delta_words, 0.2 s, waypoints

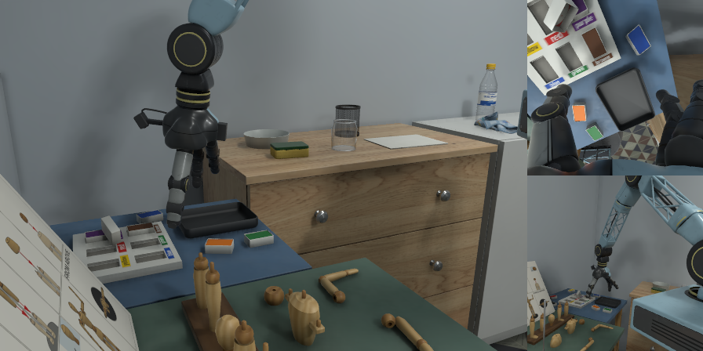R -151 272 819, -13 99 10, 9 -9 99, 151, tips 0 -89 177, 30 125 157, 0 85 179, -30 125 157. Base. Camera 349, 0 28 96, 100 1 0

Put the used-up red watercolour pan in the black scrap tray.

R left 3 up 1 near 3 tipaway 1 ccw 2 tipleft 1 close 16t500509499i500499500m500490499r500499500 B500500500
